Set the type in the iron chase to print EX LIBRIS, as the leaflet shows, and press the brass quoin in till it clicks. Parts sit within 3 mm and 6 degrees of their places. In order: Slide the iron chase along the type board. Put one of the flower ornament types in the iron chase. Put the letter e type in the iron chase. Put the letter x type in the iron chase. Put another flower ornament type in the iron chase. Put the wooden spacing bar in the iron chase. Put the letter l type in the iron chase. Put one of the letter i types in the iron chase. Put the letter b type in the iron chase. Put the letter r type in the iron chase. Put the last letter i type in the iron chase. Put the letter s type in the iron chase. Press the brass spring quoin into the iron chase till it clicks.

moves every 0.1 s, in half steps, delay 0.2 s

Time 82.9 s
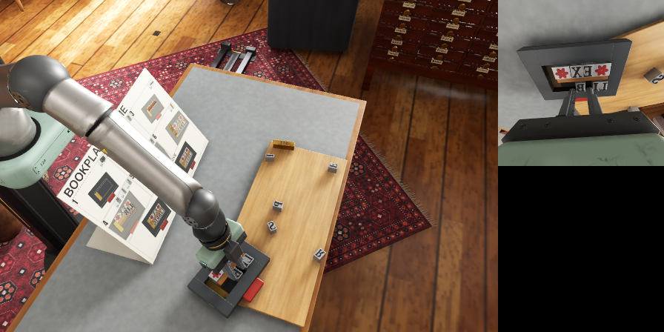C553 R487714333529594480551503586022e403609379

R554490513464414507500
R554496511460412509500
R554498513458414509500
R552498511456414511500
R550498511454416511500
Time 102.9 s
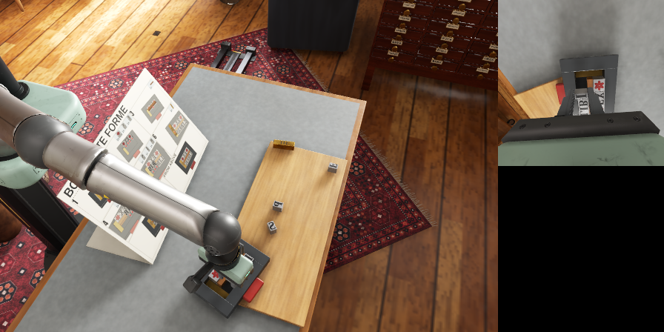C553 R481712327500600500419500558025e401629362

R500518500
R502508500
R498502502
hold
R496502502
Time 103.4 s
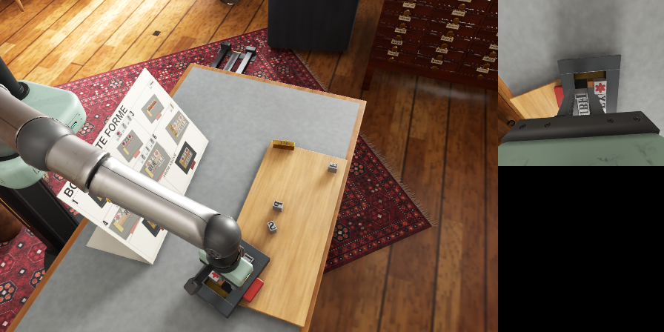C553 R481716328500600500419500559025e402631362

R498506502
R500512500
R500518500
R502516502
R504508504
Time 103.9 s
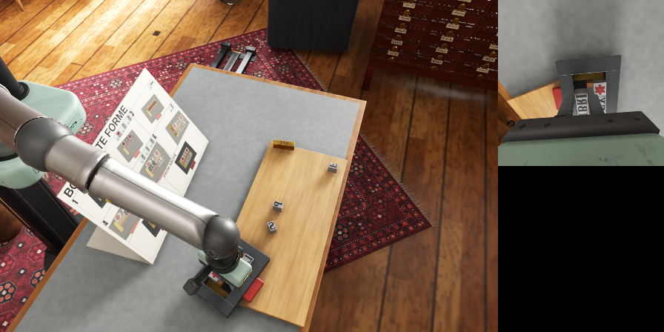C553 R481718328500600500419500559025e402632362

hold
hold
hold
R500500500500500500510
R500500500500500500504
hold
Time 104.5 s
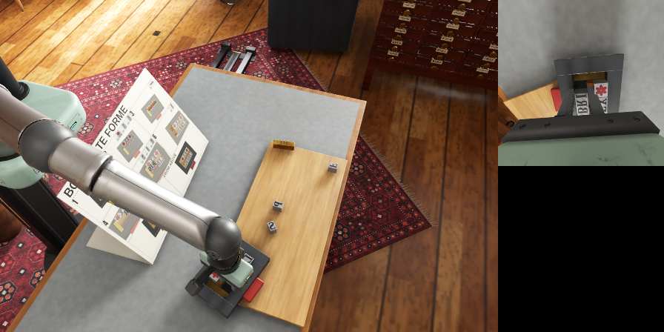C553 R481719328500600500419500559033e402633362

hold
hold
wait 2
R500488500
R502474504
R515470524500510498500
